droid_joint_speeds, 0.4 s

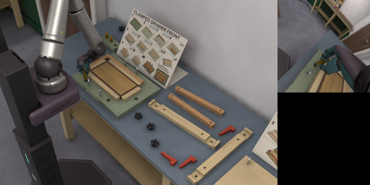R joints -34 48 -27 126 -92 -56 13, 329 161 95, 1 0 -100, -17 98 0, 11, tips 16 33 124, 24 61 125, 6 59 125, -10 43 56, -22 42 51. Torso joints 830. Base. Camera -437 -1155 1440, 46 53 -71, 75 -66 0

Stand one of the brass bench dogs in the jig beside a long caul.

[0.01, 0.04, 0.02, -0.02, 0.03, 0.00, -0.03, 1.00, 0.000, 0.000, 0.000, 0.000, 0.000, 0.000, 0.000, 0.000, 0.000, 0.000, 0.000, 0.000, 0.000, 0.000, 0.000, 0.000, 0.000, 0.000, 0.000]
